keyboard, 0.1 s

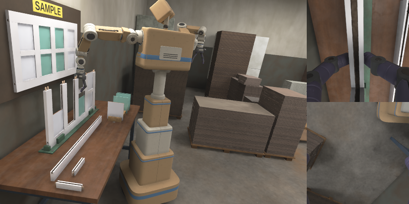R 470 160 2006, 0 100 0, -91 0 -42, 126, tips 0 -74 146, 0 74 147. L -549 449 1521, -3 100 1, 100 3 -7, 11, tips 0 13 145, 0 -15 145. Base. Camera 1453, 3 30 95, 99 -11 0

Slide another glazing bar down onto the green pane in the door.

L> f11 x11
